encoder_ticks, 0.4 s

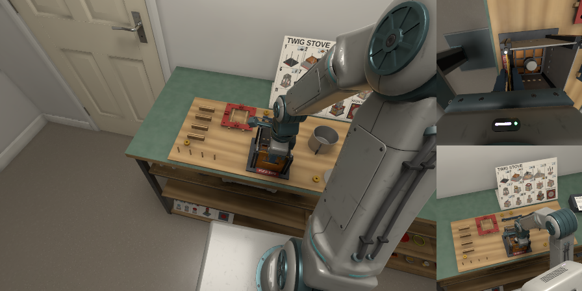R joints 1 17 12 133 -7 30 -71, 408 61 105, 0 0 -100, 100 -4 0, 14. Torso joints 529. Camera -5 164 710, 57 11 -81, 19 -98 0
2058,2241,2184,3564,1970,2394,1240,14,529

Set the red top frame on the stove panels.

2068,2185,2201,3525,1998,2488,1222,38,529
